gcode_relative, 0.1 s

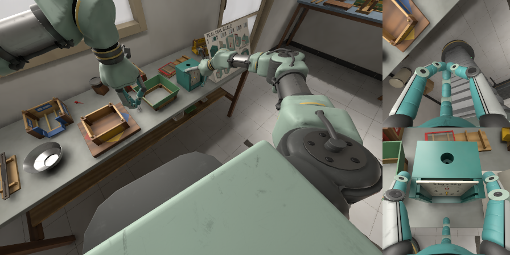R 705 -450 116, 71 12 -69, -19 -92 -35, 142, tips 0 -82 147, 71 41 147, -71 41 147. L 450 -39 304, 0 0 -100, 0 -100 0, 0, tips 0 9 146, 7 -3 147, -6 -3 147. Base. Camera 87 -39 629, 47 -28 -84, -51 -86 0

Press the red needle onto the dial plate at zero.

T1 G91 G1 X0.0 Y0.0 Z2.0 A0.0 B0.0 C0.0 S142.0
